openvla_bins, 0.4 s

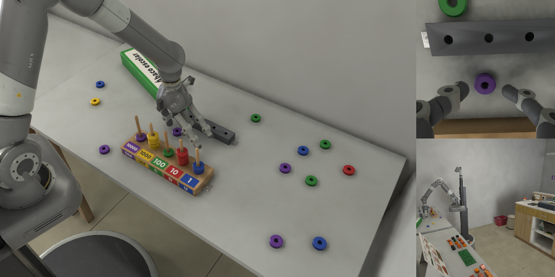R -108 -44 1191, 2 68 73, 76 46 -45, 46, tips 0 -36 176, 30 124 157, 0 34 178, -30 124 157. Base. Camera 880, -2 -68 -73

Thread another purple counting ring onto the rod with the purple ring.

128 136 137 128 128 128 60 128 132 128 128 128 128 128 123 128 128 128 128 128 128 128
